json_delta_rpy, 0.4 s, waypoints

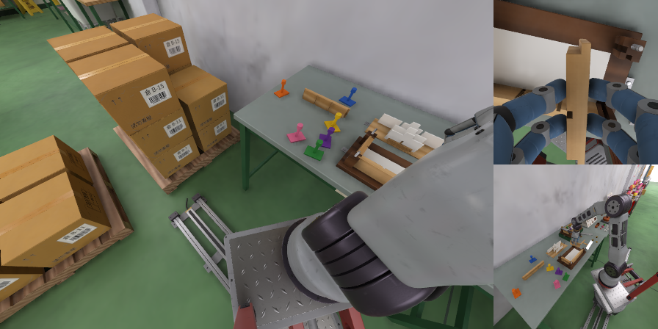R 441 -430 167, 1 0 -100, -68 -73 -1, 13, tips 19 -13 146, 18 16 146, -18 14 147, -18 -14 146. Base. Camera 292 175 519, 54 -12 -83, -21 -98 0

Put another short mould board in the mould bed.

{"arm": {"position": {"x": -58.5, "y": -24.5, "z": -39.8}, "rotation": {"roll": -0.1, "pitch": 0.2, "yaw": -10.9}, "grip": 0.00, "thumb": {"thumb_x": -0.1, "thumb_y": 12.0, "thumb_z": -5.5}, "index": {"index_x": 0.0, "index_y": -17.1, "index_z": -7.3}, "middle": {"middle_x": 0.0, "middle_y": -17.7, "middle_z": -7.4}, "ring": {"ring_x": 0.0, "ring_y": 14.9, "ring_z": -6.7}}, "base": {"forward": -0.2, "left": -0.1, "turn_left": 0.0}}
